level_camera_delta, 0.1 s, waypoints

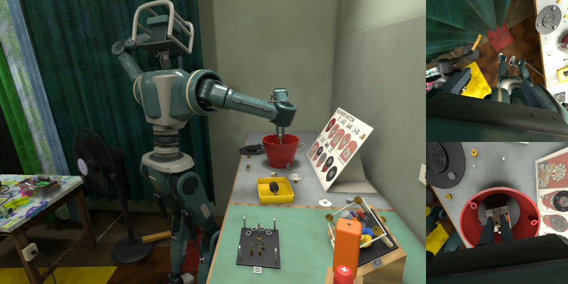R 319 387 1247, 0 100 0, 98 0 -21, 14. L -224 18 1496, 0 100 0, 69 0 -72, 110. Base. Camera 541, -2 30 95, 100 8 0

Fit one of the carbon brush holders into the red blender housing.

R501502501500500499497 B500500500
